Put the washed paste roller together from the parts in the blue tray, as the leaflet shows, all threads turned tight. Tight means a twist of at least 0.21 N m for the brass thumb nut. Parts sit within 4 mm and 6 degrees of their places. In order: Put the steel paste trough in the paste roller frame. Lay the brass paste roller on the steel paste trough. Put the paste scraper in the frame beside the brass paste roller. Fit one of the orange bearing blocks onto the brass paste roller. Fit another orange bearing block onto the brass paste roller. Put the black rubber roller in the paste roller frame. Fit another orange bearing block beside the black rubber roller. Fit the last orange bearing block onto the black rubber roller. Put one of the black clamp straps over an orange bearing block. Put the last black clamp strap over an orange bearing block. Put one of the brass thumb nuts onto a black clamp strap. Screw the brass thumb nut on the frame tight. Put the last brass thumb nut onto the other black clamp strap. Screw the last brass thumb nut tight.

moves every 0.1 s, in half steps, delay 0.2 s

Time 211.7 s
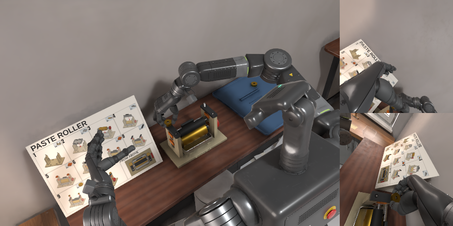C542 R475704460501600500400501496021t515528624i522563626m504565625r487558622l472560609e576654473 L442655398552493585585503448096t515512623i521394624m504394625r487393622l472396602e449737351

R503498503500608500500
R503498503500616500500e437460431
R503498503500622500500e422514453
R503496503500612500500e420550473
R505496502500572500500
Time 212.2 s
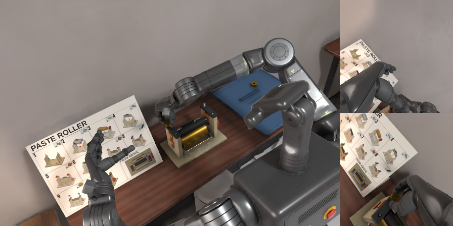C542 R474704461500600500427501568021t517529624i522564626m504565625r487558622l472560609e569640461 L442655398552493585585503448096t515512623i521394624m504394625r487393622l472396602e450737352

R506498500502530499500
hold
hold
R506496500500500500500t499511498i499492498m500497499e497508503
Rt499505499i499496499m500499499e496512506
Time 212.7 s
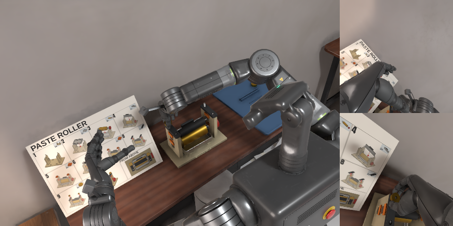C542 R474704461500600500471500596021t517528624i522563626m504565625r487558622l472560609e559646457 L442655398552493585585503448096t515512623i521394624m504394625r487393622l472396602e449737351

R506496500500494500500t500499500i500500499m500501500e500516513
R506498498499456498500i500501500r500501500l500501500e526546550
R506498498497412499500t500499500i500501500m500502500r500502500l500502500e555572582
R506498498498386501500t500498500i500501500m500502500r500503500l500503500
R504498499499378503500t500497500i500502500m500503500r500504500l500504500
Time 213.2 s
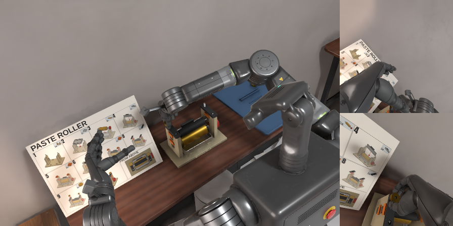C542 R474704461501600500456500590025t517527625i522566626m504566625r487559622l472560609e563654466 L442655398552493585585503448096t515512623i521394624m504394625r487393622l472396602e449737352

R502498495501382502500t499495500i500506499m500505500r500509500l500510500
R502498493500386500500t498497500m500504500r500509500l500510500
R502496495499390503500i499503500m500502500r500508500l500508500e516550522
R504496499499392503500i499500500
R504496501499394503500
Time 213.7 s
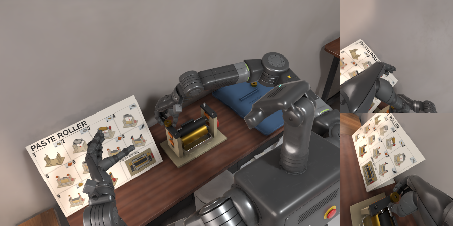C542 R475704460501600501401501516035t516522625i522572625m504571625r487569622l472571609e574668477 L442655398552493585585503448096t515512623i521394624m504394625r487393622l472396602e449737352

R504498499498392501500
R504498499498394501500
R504498499498398501500e423500451
R506500498500404500500t500503500i500499500m500498500r500498500l500498500e418470438
R504496499501432502500t500507500i500495500m500495500r500494500l500494500
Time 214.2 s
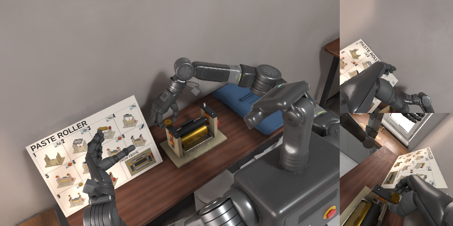C542 R475704461501600500425500434035t515522625i521572625m504571625r487572622l472574609e563676472 L442655398552493585585503448096t515512623i521394624m504394625r487393622l472396602e449737351

R504496501501466502500m500495500e465476468
R505496502501492502500t499503500i500495500m500495500r500494499l500495500
Rt499500499i500495500m500494500r500494499l500495500
R502498499502504499500i500495500m500494500r500494500l500495500
R502498499502504499500i500495500m500500499l500495500
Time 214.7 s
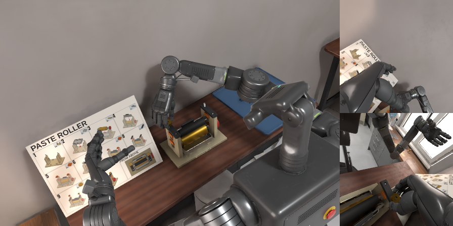C542 R475704461500600499456500410025t516526625i521567625m504566626r487566622l472568609e556671466 L442655398552493585585503448096t515512623i521394624m504394625r487393622l472396602e449737352

R502498499502528499500t500506499i500499499m500498498r500497500e529492522
R503498501500560500500t501511498i500498499
R503498501500588500500t501509499i500499499
R502498499501600502500t501508498i500497499m501497499
R501498497501604502500i500495499m501495499
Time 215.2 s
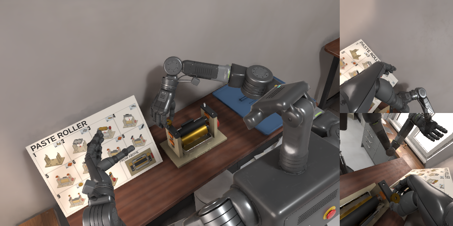C542 R475704461501600500434501425022t515528624i521564625m503565625r487559622l472561609e565670473 L442655398552493585585503448096t515512623i521394624m504394625r487393622l472396602e449737352

R501498497499606503500t500508498i500494498e554426504
R502498499499604503500t501510498i499493498m500494498
R502498499501600502500
R503498501500600500500
R503498501500604500500e467412431
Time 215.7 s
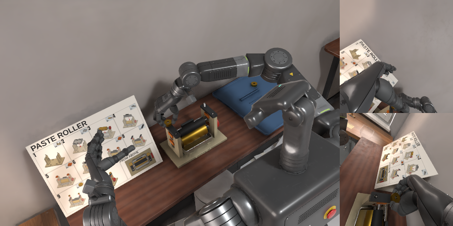C542 R475704460500600500400500500021t515528624i521564625m504565625r487559621l472561609e577653473 L442655398552493585585503448096t515512623i521394624m504394625r487393622l472396602e450737352

R501498502502612499500
R503498503502618499500e430470434
R503498503502620499500e420526460
R503498503502604499500t500506499i500496499m500497499e422556479
R505498502502564499500t500501500i500499500m500499500e447544487
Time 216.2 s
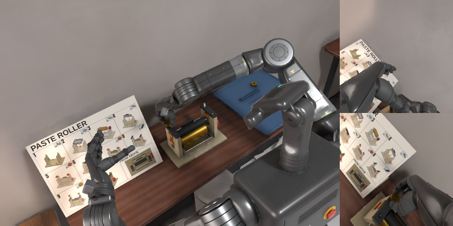C542 R474704461500600499438501578021t516529624i521565625m504565625r487559621l472561609e565642459 L442655398552493585585503448096t515512623i521394624m504394625r487393622l472396602e449737352

R504498501502510499500t499500500i500501500m500501500r500501500l500501500e486538514
R506498498500446500500t500499500i500502500m500502500r500502500l500502500e528562560
R506500498500402500500t500499500i500502500m500503500r500503500l500503500e555578584
R506498500500384500500t500497500i500502500m500503500r500503500l500503500
R504496499501380502500t499495500i500504500m500504500r500508500l500508500
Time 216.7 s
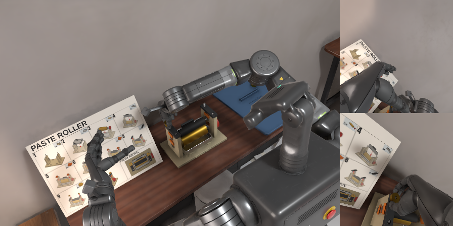C542 R474704461500600499451501587026t516526625i521567626m504567625r487560621l472563609e565656468 L442655398552493585585503448096t515512623i521394624m504394625r487393622l472396602e449737352

R502498495498384501500t499496500i500504500r500510500l500510500
R502498495499388503500i500503500e530548530
R503496497499390503500i500501500
R502494499499394503500
R504496499498394501500i500499500
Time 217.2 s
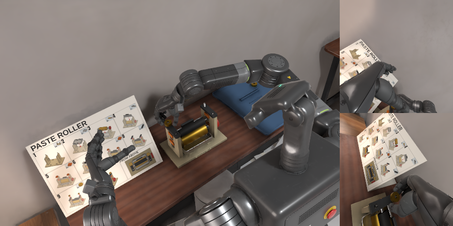C542 R475704461501600500401501510035t515522625i521572626m504571625r487571621l472574609e575669478 L442655398552493585585503448096t515512623i521394624m504394625r487393622l472396602e449737352

R504498499500392500500
R504498499501394502500t500501500e427518462
R504500499499400503500e423488449
R504498499498410501500t500504500i500496500m500497500r500497500l500497500e422466434
R504496499501442502500t500506500i500494500m500495500r500495500l500494500
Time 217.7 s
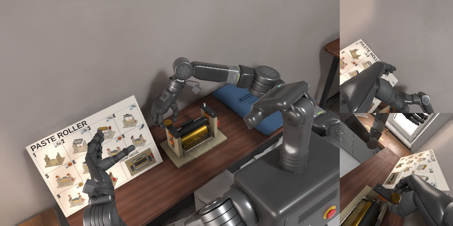C542 R475704461501600500423501436034t515522625i521571626m504571625r487572621l472574609e566677474 L442655398552493585585503448096t515512623i521394624m504394625r487393622l472396602e449737352

Rt500506500i500494500m500495500r500495500
Rt500501500i500494500m500495500r500495500l500495500e496488495
R504498501500502500500i500494500m500495500r500495500l500495500
Rm500497500r500495500l500495500
R503498501500510500500t500507499i500497499m500499499r500494500l500494500
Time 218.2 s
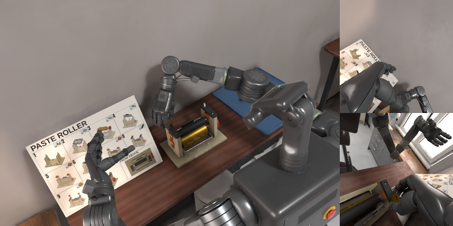C542 R475704461500600500456500410024t515526625i521564626m504565626r487565622l472567609e556671466 L442655398552493585585503448096t515512623i521394624m504394625r487393622l472396602e449737352

R503498501502538499500t501512497i499496498m500499498
R503498501502570499500t501515496i499495497m500498498
R503498501500592500500t500509497i499496498m500498499
R502496499501602502500t500508498i500494498m501496499e581460537
R500496500501606502500t500509498i500492498
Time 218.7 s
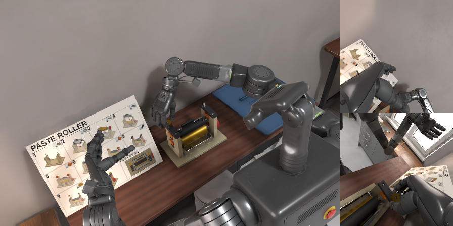C542 R475704461501600501431501428021t515529624i521564625m503566625r487558622l472560609e566670474 L442655398552493585585503448096t515512623i521394624m504394625r487393622l472396602e449737352

R500496500501604502500t500510498e550416497
R500496500499604503500m500495499
R501496502501602502500t501511497
R501498502501600502500
R503496501500606500500t501507499i499494499m500496499e463418430
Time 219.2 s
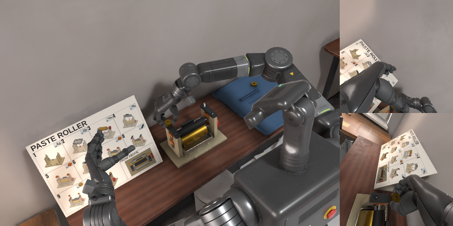C542 R475704460501600500400501496021t515529624i522564625m504566625r487558622l472560609e576656474 L442655398552493585585503448096t515512623i521394624m504394625r487393622l472396602e450737352

R503496503500612500500e444440426
R503498503500620500500t501507498e428486441
R503498503500620500500t500509497i499493497e417536464
R505498502500594500500t500508498i499493498e429550479
R504496501502550499500t500509498
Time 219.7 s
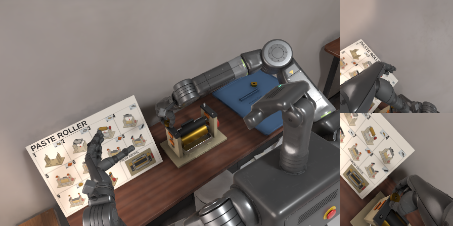C542 R474704461500600500442500582021t516528625i522564626m504565626r487558622l472560609e564644459 L442655398552493585585503448096t515512623i521394624m504394625r487393622l472396602e449737352

R506496500t500511497m500496498
Rt500512497
Ri499493498
Rt500508498i499495498m500497499
Rt500502500i500498500m500499500e497508503
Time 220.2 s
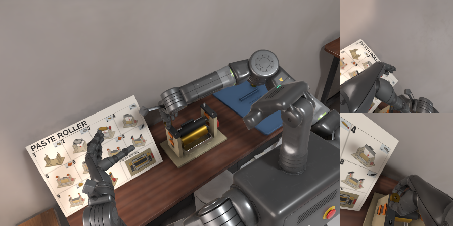C542 R474704461500600500472500596021t516528624i521564626m504565625r487558622l472560609e559647458 L442655398552493585585503448096t515512623i521394624m504394625r487393622l472396602e449737352

R508496497498490501500t500499500i500501500m500501500r500501500l500501500e505522520
R508498497498450501500t500498500i500501500m500501500r500502500l500502500e529554558
R508498497497410499500t500498500i500501500m500502500r500503500l500503500e557562577
R506498500500384500500t500497500i500501500m500502500r500503500l500503500
R506498498501380502500t499495500i500506499m500505500r500508500l500508500
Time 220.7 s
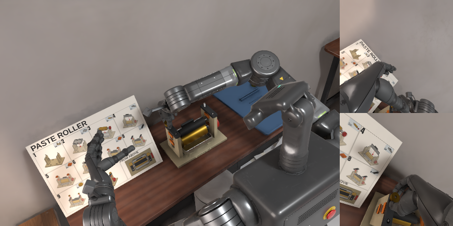C542 R475704461501600499446501584026t517526625i522567626m504567626r487560622l473562609e564655467 L442655398552493585585503448096t515512623i521394624m504394625r487393622l472396602e449737352

R505498496501382502500t499496500r500510500l500510500
R502498495498386501500t499498500i499504499r500509500
R502496499498392501500i499501500
R502498499499394503500i500499500l500502500
R503496501499394503500
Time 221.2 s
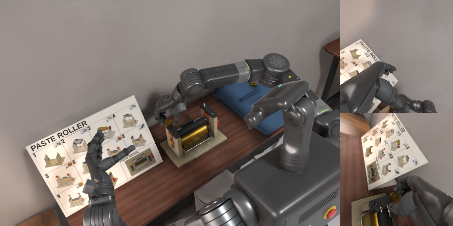C542 R475704461502600500400501505036t516522625i521573625m504571626r487572622l473573609e575669478 L442655398552493585585503448096t515512623i521394624m504394625r487393622l472396602e450737352

R504498499499392503500e447538481
R502498499498394501500i500499500
R504498499500400500500e423496451
R504498499500408500500t499502500m500498500r500499500l500499500e416470436
R504496501501434502500t499506500i500495500m500494500r500495500l500495500
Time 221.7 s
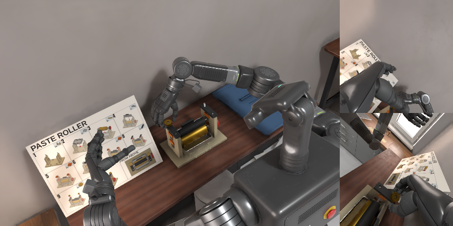C542 R475704461501600499432500427035t516522625i521571625m504572626r487572622l473574609e563677472 L442655398552493585585503448096t515512623i521394624m504394625r487393622l472396602e449737352

R503496501501466502500e466474465
Rt500505500i500495500m500494500r500495500l500495500
Rt501500500i500495500m500494500r500495500l500495500
R504498499500504500500t500499500i500495500m500499499r500495500l500495500
Rt501508498i500497499m501497498r500494500l500494500
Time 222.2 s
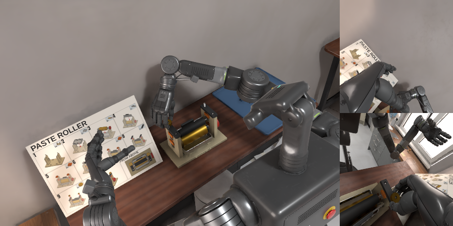C542 R475704461500600500456500410024t515527625i521566626m504566626r487566622l473567609e555672465 L442655398552493585585503448096t515512623i521394624m504394625r487393622l472396602e449737352

Rt502521493i499492497m501494497
R503498501501504502500t502527491i499488496m501491497
R502498499501526502500t501521493i499489496m500492497e531492523
R502498499502556499500i499488496m500491497
R502496499500580500500t502523492i499487496m500490497
